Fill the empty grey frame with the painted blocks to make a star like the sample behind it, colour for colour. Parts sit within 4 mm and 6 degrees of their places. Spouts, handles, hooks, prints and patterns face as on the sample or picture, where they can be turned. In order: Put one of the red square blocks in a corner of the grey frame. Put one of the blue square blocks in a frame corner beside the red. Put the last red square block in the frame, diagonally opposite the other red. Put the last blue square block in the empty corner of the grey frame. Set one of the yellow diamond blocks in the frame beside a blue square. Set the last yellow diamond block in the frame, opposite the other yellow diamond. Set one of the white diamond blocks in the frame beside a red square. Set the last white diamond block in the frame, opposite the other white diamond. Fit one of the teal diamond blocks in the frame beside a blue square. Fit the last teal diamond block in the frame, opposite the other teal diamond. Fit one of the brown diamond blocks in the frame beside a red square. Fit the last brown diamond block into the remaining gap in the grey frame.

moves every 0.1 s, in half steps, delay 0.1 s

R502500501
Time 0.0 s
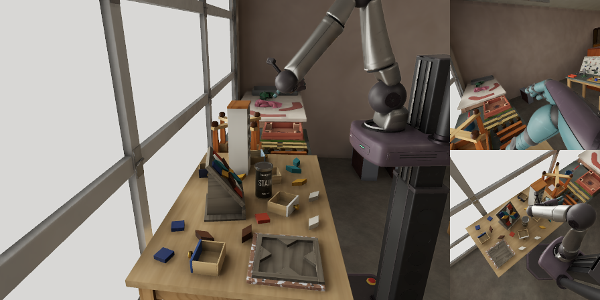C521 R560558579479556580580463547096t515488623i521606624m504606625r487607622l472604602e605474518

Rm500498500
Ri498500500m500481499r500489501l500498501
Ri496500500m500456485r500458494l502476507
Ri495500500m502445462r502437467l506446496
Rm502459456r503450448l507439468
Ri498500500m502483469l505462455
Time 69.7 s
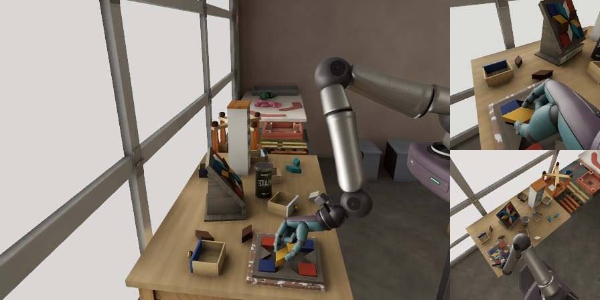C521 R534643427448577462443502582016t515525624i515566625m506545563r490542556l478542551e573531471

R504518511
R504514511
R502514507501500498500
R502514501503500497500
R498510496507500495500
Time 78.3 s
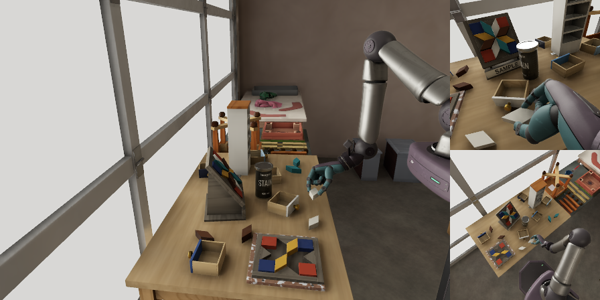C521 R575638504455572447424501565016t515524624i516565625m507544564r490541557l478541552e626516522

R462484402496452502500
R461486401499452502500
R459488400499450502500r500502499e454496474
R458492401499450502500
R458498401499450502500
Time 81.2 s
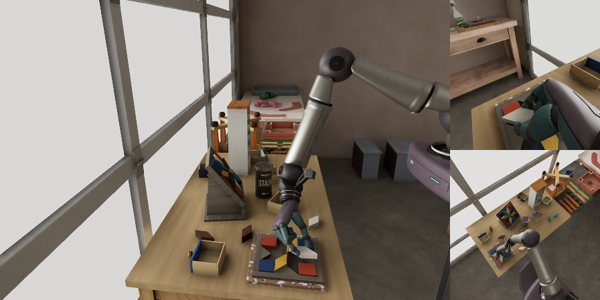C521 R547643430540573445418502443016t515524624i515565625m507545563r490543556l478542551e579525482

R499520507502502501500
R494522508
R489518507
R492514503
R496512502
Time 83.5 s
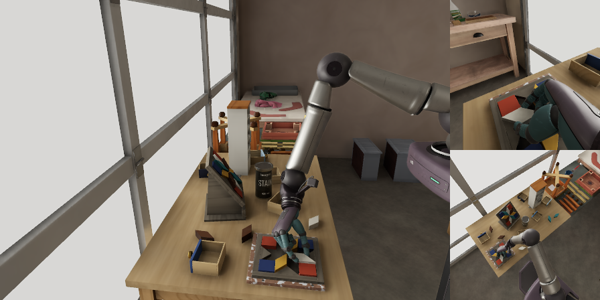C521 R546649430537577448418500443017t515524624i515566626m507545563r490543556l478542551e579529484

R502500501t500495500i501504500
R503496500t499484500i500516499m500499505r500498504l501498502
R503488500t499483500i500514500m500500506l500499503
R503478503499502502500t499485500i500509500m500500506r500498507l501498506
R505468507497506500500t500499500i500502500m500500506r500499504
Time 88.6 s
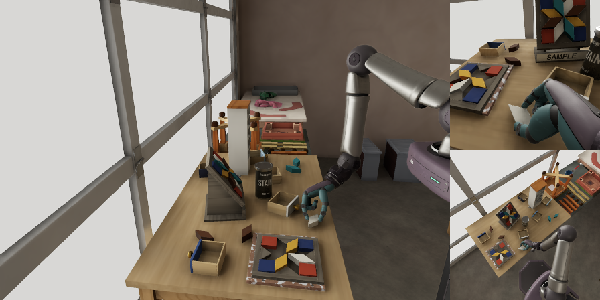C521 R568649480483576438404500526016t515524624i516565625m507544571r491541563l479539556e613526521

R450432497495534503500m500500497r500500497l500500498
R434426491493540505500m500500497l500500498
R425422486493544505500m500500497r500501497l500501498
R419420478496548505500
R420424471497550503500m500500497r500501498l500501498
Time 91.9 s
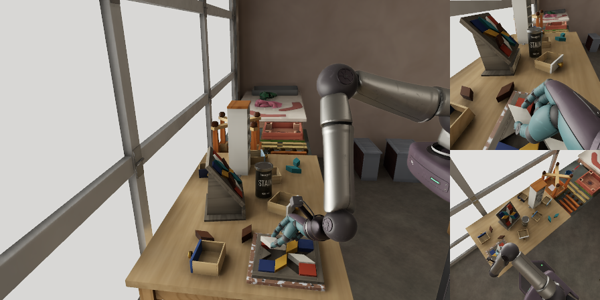C521 R530643441433573513517498598016t515524624i516565625m507545563r490542556l478542551e570533452

R503520503500502500500
R509522502
R511516499
R511512499501500498500
R508512499501500496500
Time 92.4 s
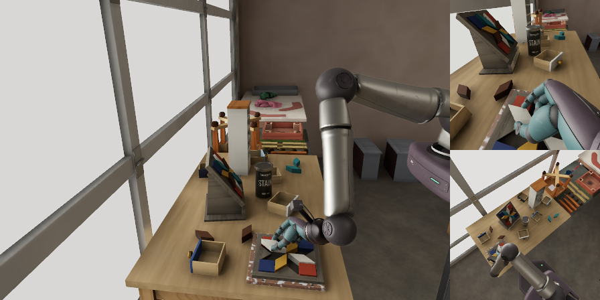C521 R531646442434574514518498598016t515524624i516565625m507545563r490542556l478542551e569536451

R503510503501500493500
R499510504498500490500
R496508507495500490500
R494506508
R495504509497500495500
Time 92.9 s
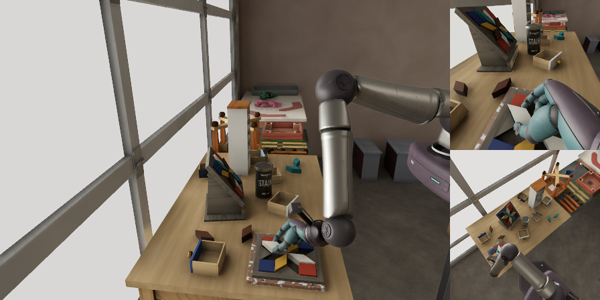C521 R531648441437576514518497598016t515523624i516564625m507545563r490542556l478542551e569537451

hold
hold
Rt502513497i500492498r500501500
hold
hold
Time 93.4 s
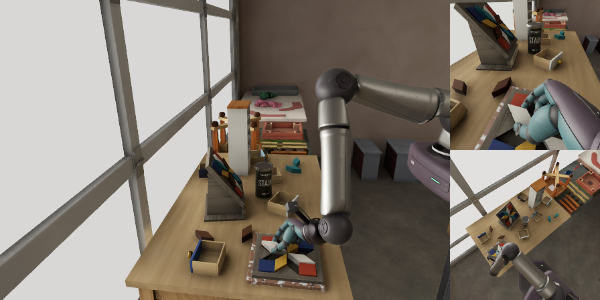C521 R531648442438578513518498598017t515522624i516564625m507545563r490543556l478542551e569536453

R499494504
R500488503499502502500
R502482504499502507500
R503478503501500514500
R504476498
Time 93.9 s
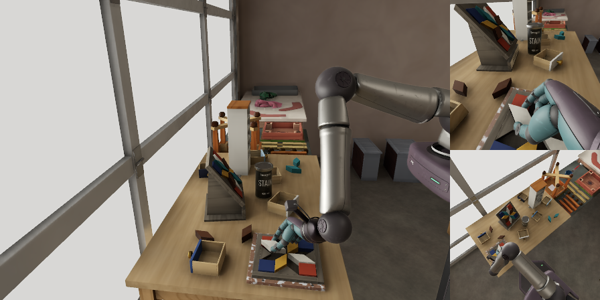C521 R530647442438577513518498598016t516524624i515565625m507545563r490543556l478542551e569535453

R503478497502500510500
hold
Ri502489498
hold
hold
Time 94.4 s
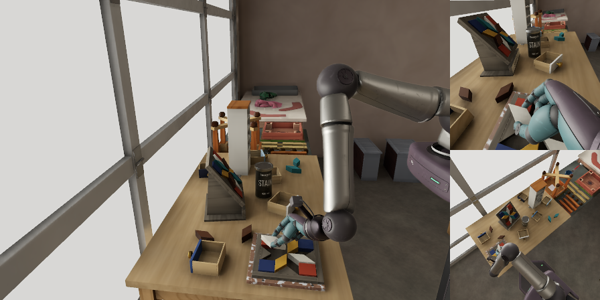C521 R530643442433573514519498598016t516524624i515566625m507545563r490543556l478542551e570534452

hold
R501510498498498499500
R503520497
R505522497500498497500
R510518498
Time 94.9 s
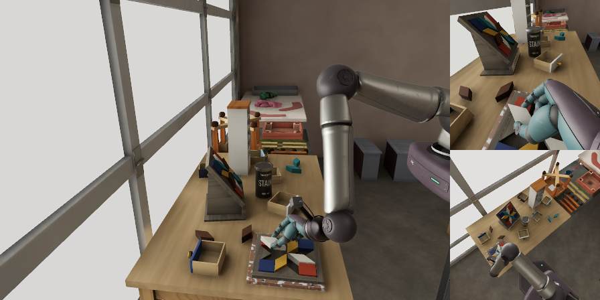C521 R530644441434574513518498598016t516524624i515566626m507545563r490543556l478542551e569534452

R510512498501500496500
R507512501502500494500
R502510501501500493500
R497506503498500490500
R496502505497500492500
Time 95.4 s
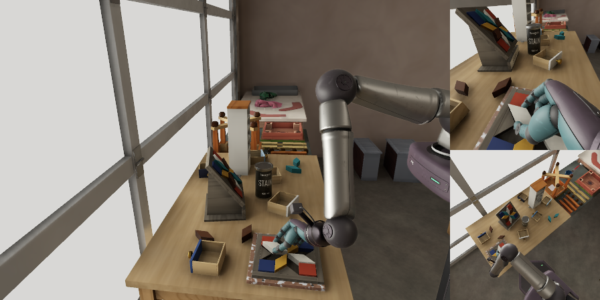C521 R531648441436576514517497598016t516524624i515566626m507545563r490543556l478542551e569537450

R495500506497500492500
R496500505
hold
hold
hold
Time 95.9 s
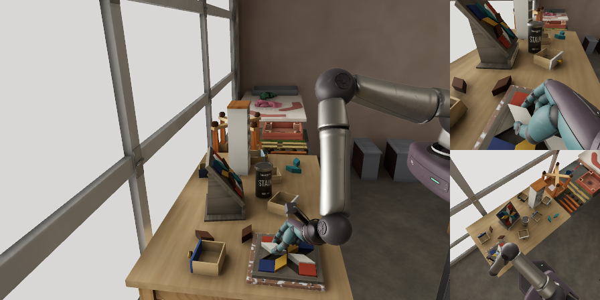C521 R531648441440579513517498598016t516524624i515565626m507545563r490543556l478542551e569536452

Rt500509499i501491498
Rt500503499i500497499
Rt500499500i500501500
Rt500497500i500503500
Rt500495500i500505500
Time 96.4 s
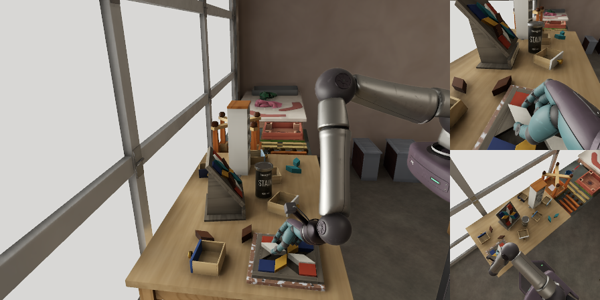C521 R530648441440579513517497598018t516522624i515567626m507545563r490543556l478542551e569536452

Rt500485500i500518499m500499505r500498503l501498503
Rt500489500i500520499m500498507r500499503l501497505
Rt499495500i500516499m499499508r500498506l500499503
Ri500502500m499500506l500499505
Ri500496500r500500502
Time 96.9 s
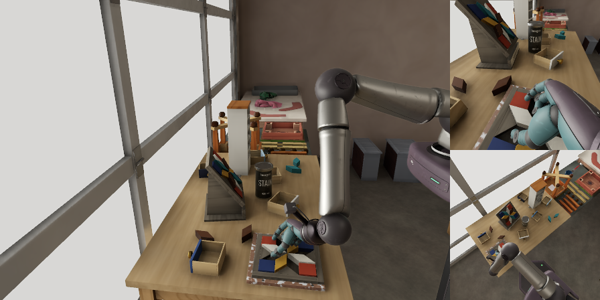C521 R530648441440579513517498598039t515511624i515587625m506543571r490541561l478540555e569536452

Ri500495500m500501502r500500502l501499504
Rr500500502l501500502
Rm500500501
Rr500500502
R502496501
R502488501
R502478504
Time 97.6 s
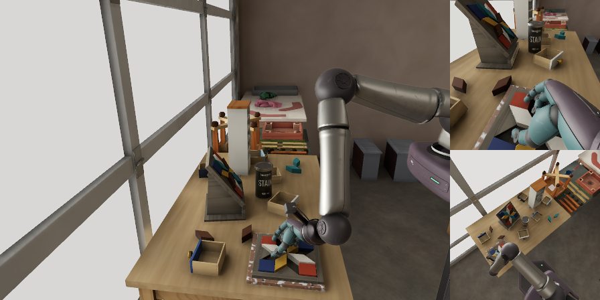C521 R530648441440579513517498598036t515512624i515582625m506543574r490541565l479539559e569536452

R505464510499504502500
R509456521500506503500
R519456545502512507500e512466532
R528462572502516510500
R540472598502520513500
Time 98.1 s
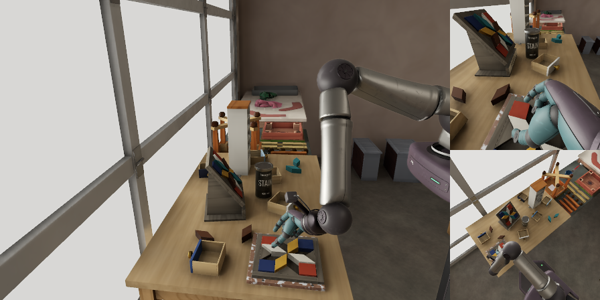C521 R532641445439578515521497598036t515512624i515582625m506543574r490541565l479539559e571531455

R546478618503524515500
R551484628504524514500
R553484632504524514500
R553484635504524511500
R553484635503524508500e527480573
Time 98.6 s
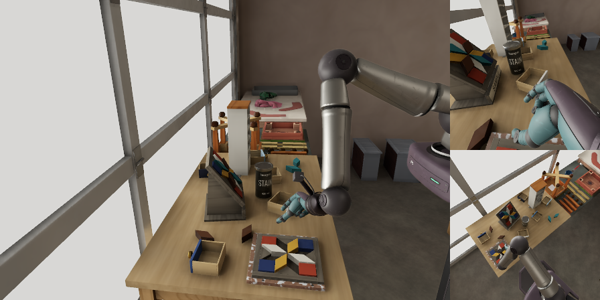C521 R540637469435571526536498593036t515512624i515582625m506543574r490541565l479539559e574526466

R553486635502524507500
R552486634503524505500
R552490634502522504500
R550490635502522504500
R550494635502522504500
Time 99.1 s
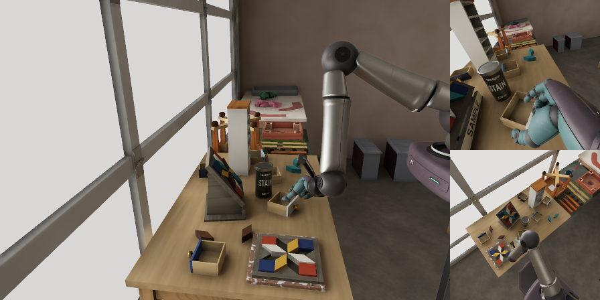C521 R550635496437568538550499586036t515512624i515582625m506543574r490541565l479539559e580521480

R549498637500522503500
R548502635502522501500
R548504635502524501500e540498563
R548508635500524500500e540504563
R548510635500524500500e542506562
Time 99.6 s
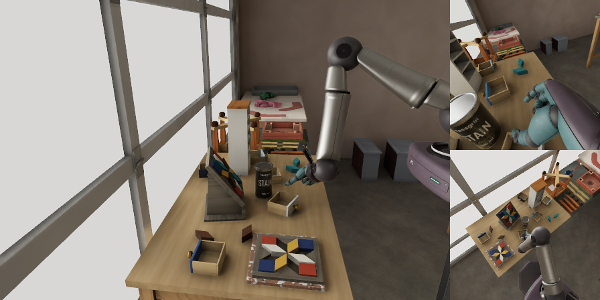C521 R560635523443567548563499578036t515512624i515582625m506543574r490541565l479539559e587519492

R548512635500522500500
R549512634500522500500
R549510634498522499500
R549506634497524497500
R552502634497526497500
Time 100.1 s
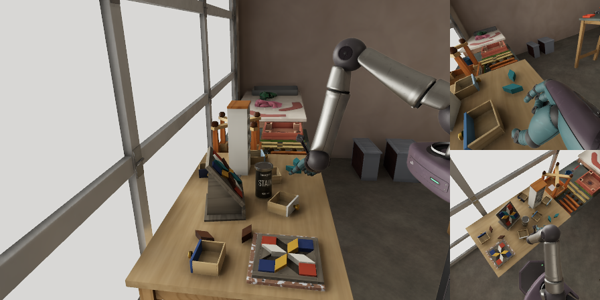C521 R569637551451567556574499567036t515512624i515582625m506543574r490541565l479539559e595520503

R550500629496526499500
R545502617496524499500
R535506598496522499500
R521512571498518499500
R511516546498514499500
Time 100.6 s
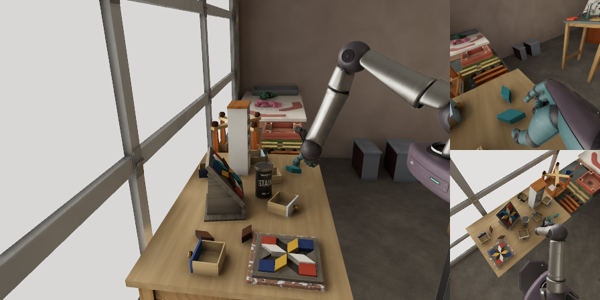C521 R578638575462569561585500553036t515512624i515582625m506543574r490541565l479539559e602523511

R503514524500508500500
hold
hold
R501498498
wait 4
R501498496
hold
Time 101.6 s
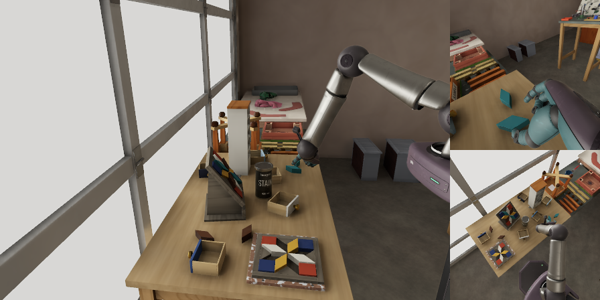C521 R578641580465569563587500549036t515512624i515582625m506543574r490541565l479539559e603527514

hold
R501498496
hold
hold
hold
R494514510t501505500i500495500
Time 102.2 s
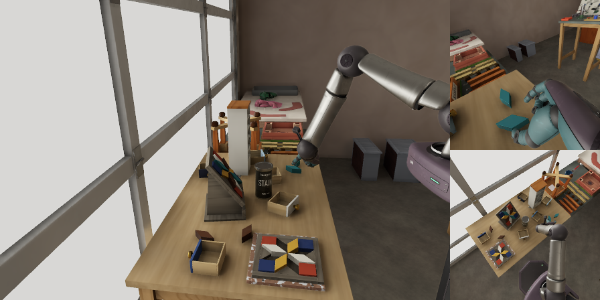C521 R578641579465569563587500549036t515512624i515582625m506543574r490541565l479539559e603526514

R486532522
R481546531i499495500
R480548533t500504500i500496500
R485540527i500496500
R490528518t500503500i500496500
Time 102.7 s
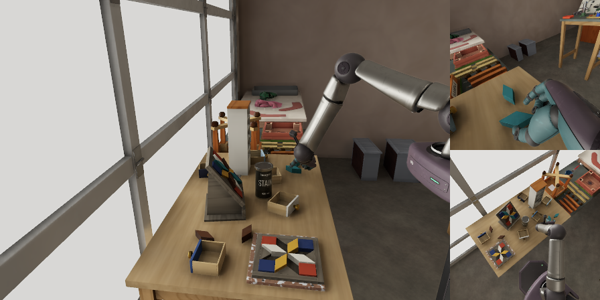C521 R576647583465570563587500549028t515517624i515576625m506543574r490541565l479539559e601533515

R495516509t500504500i500496500
Ri500496500
Rt500504500i500496500
Rt500504500i500496500
Ri500496500
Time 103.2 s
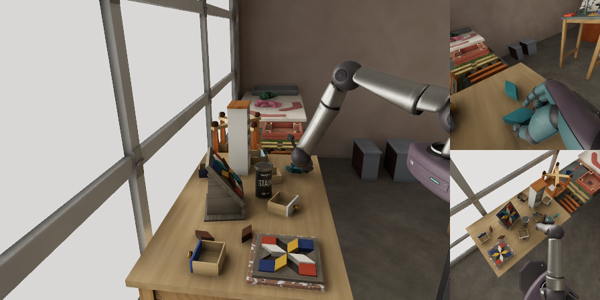C521 R574651586465569563587500549020t515522624i515571625m506543574r490541565l479539559e601538516

Rt500504500i500496500
Rt500504500i500499500
Rt500503499i500497499
Rt500507498i501493498m500500498r500500498l500500498
R503494500t500510497i501489497m500500497r500500497
R503488500m500500497l501500497
R501476496m500500497r500500497
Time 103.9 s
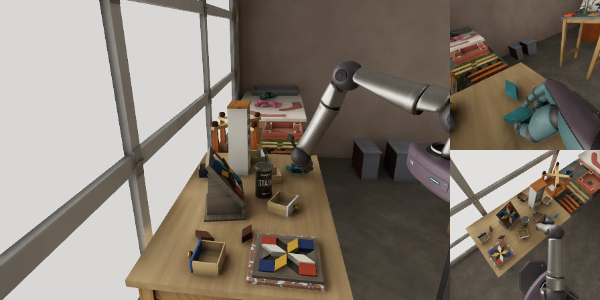C521 R574651586465569563587500549015t515526624i516568625m506543572r490541564l478539558e601538516

R501462490500498500500m500500497r500500497l501501497e511466499
R496450473500496500500t501509498m500500497
R495442451502492501500m500500497r500501497l500500498
R490440423503488503500m500500497l500500498
R486446396504486501500
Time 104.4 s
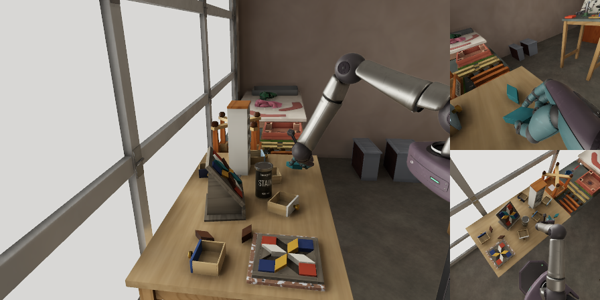C521 R574644583463569562586500551014t515526624i515568625m506543568r490541560l479540554e602531515

R483452378504486501500m500500497r500501498l500501498
R481460368504484501500
R482464364502484501500
R482468364502484501500m500501499r499501498l500501499
R482472364500484500500
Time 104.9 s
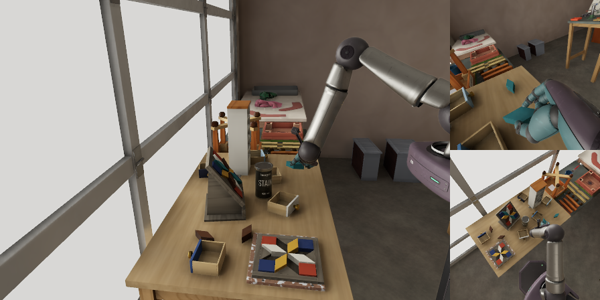C521 R570634560456568559580499560014t515526624i515568625m506543564r490542557l478541552e598519506

R481476363500482500500e476474451
R481480363498482499500e476480451
R481484363500480497500e473484451
R481486363500480497500
R481490363500480497500
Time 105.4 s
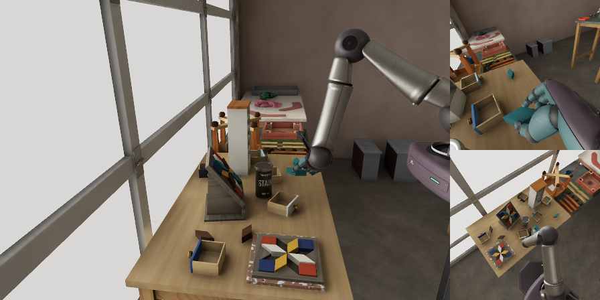C521 R565630532450568554573499569015t515526624i515568625m506544563r489543556l478542551e594513495

R481494363498478499500
R481500363498478499500
R479504364498478499500
R479508364498476499500e458522441
R481512365500476497500
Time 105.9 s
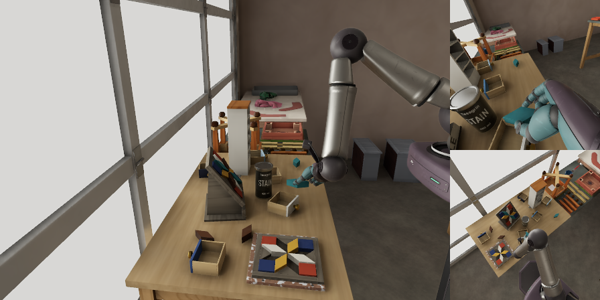C521 R561629505444569545562499579015t515526624i515568625m506544563r489543556l478542551e586513484

R482514364500476497500
R482516364500476497500
R481516365498474496500
R481516365498472496500
R482516364498472496500e470534424
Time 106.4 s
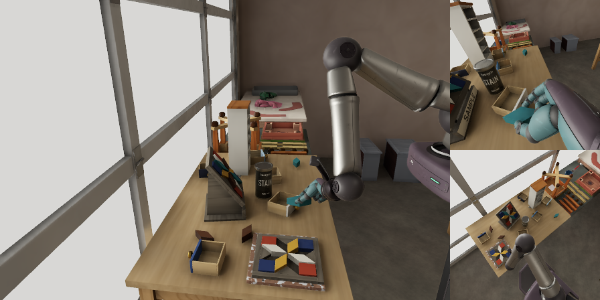C521 R556632477439570536548498588015t515526624i515568625m506544563r489543556l478542551e578519470

R484516365498472496500e474532423
R484516365498472496500e477534425
R487516376498470496500
R489520393498472496500
R494522418500476497500
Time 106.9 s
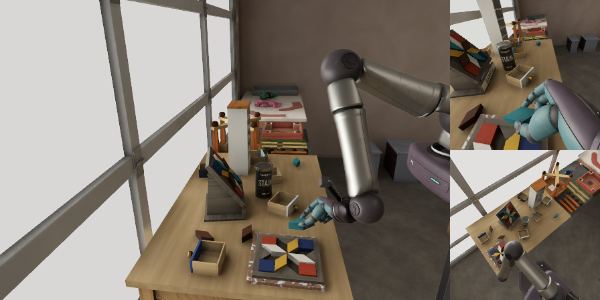C521 R553635450435573523530497595015t515526624i515568625m506544563r489543556l478542551e573526455

R496526449500482497500
R499522473498488499500
R501516490
hold
hold
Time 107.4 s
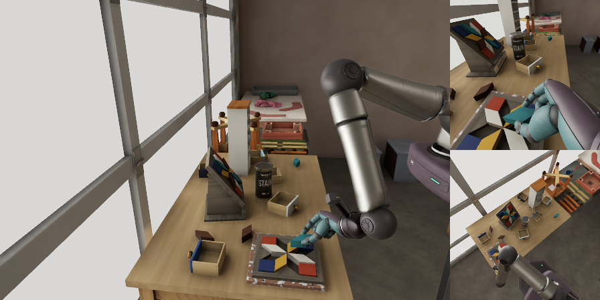C521 R551640438434574514518497598015t515526624i515568625m506544563r489543556l478542551e571530447

hold
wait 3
R503498505
hold
hold
hold
